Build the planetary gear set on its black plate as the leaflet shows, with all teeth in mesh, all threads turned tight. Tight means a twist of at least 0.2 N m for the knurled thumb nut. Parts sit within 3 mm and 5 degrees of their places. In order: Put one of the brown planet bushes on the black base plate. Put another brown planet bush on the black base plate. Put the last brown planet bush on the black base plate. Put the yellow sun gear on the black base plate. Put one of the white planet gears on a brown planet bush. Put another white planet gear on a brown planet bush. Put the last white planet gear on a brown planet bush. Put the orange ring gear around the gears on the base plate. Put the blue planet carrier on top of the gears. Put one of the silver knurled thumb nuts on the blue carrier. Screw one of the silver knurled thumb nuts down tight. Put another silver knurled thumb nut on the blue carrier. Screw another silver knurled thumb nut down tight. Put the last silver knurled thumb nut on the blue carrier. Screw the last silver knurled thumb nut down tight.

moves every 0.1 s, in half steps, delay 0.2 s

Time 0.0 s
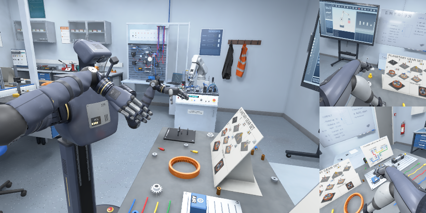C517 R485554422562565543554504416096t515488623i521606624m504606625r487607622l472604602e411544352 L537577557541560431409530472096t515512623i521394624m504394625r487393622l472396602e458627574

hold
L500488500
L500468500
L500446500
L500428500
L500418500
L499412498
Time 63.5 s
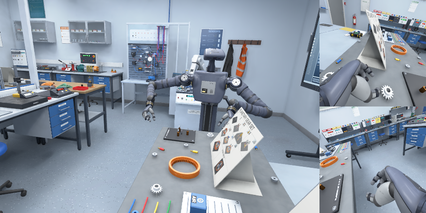C517 R489627593548564440422500437013t515528624i515566626m506544574r490541566l479539559e486584716 L616622552431570483477501597021t515478624i515428625m507456574r490460566l479461559e722604608

L545516494499504498500
L528510496
hold
hold
hold
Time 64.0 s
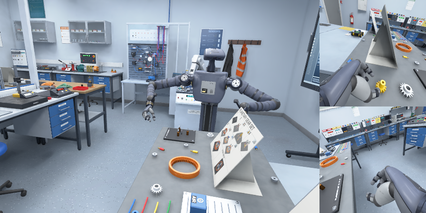C517 R489627593548564440422500437013t515528624i515566626m506544574r490541566l479539559e486584716 L629626550431571486481501598021t515478624i515428625m507456574r490460566l479461559e732594613

L491504499
L482510496
L475514494503500501500
L473518495
L473518497
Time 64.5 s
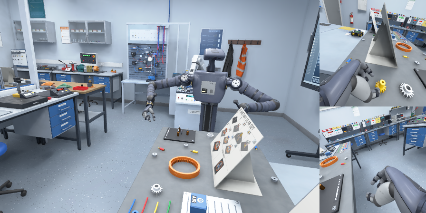C517 R489627593548564440422500437013t515528624i515566626m506544574r490541566l479539559e486584716 L626627549430571486481501598021t515478624i515428625m507456574r490460566l479461559e729599612

L478518497
L484514497
L490510497
L496506499e496500495
hold
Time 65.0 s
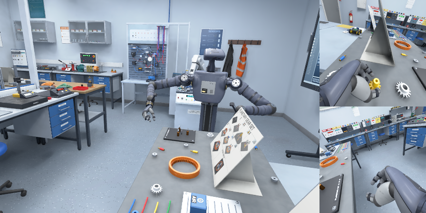C517 R489628593548564440422500437013t515528624i515566626m506544574r490541566l479539559e486584716 L620632548430570487481499598021t515478624i515428625m507456574r490460566l479461559e723605610

hold
hold
L497500499
L497500499499500498500
hold
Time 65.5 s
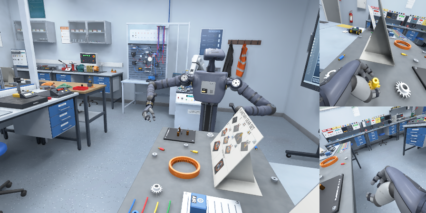C517 R489627593548564440422500437013t515528624i515566626m506544574r490541566l479539559e486584716 L620632548430570487481500598021t515478624i515428625m507456574r490460566l479461559e723605610

L498498501
hold
hold
Lt500497500i500503500
Lt500496500i500504500
Li500504500
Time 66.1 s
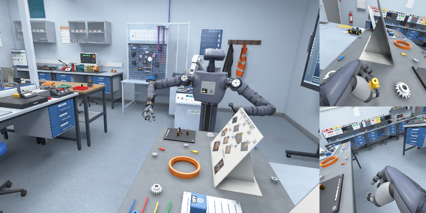C517 R489627593548564440422500437013t515528624i515566626m506544574r490541566l479539559e486584716 L620632548431571486481500598020t515478624i515428625m507456574r490460566l479461559e723605609

Lt500497500i500504500
Lt500497500i500504500
Li500504500
Lt500497500i500504500
Lt500497500i500504500
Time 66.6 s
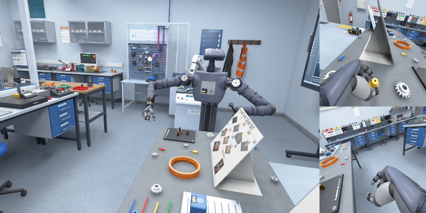C517 R489628593548564440422500437013t515528624i515566626m506544574r490541566l479539559e486584716 L620632548431571486481500598012t515472624i515435625m507456574r490460566l479461559e723605609

Lt500497500i500505500
Lt499497500i500505500
Lt500499500i500502499
Lt500495499i501505498m500500499r500500499l500500499
Lt501490497i502509497m500500497r500500497l501500497
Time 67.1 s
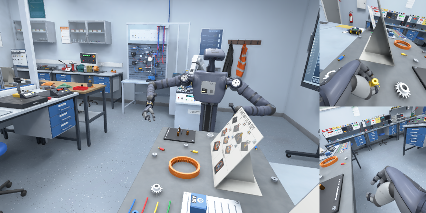C517 R489627593548564440422500437013t515528624i515566626m506544574r490541566l479539559e486584716 L620632548431571486481500598008t515470624i515439626m507456574r490460566l479461559e723605609

Lt501489497i502510497
Lt501489497i501510497m500500497r500500497l501499497
Li501511497m500500497r500500497
Lm500500497r500500497l500500498
Lm500500497r500500497l500500498
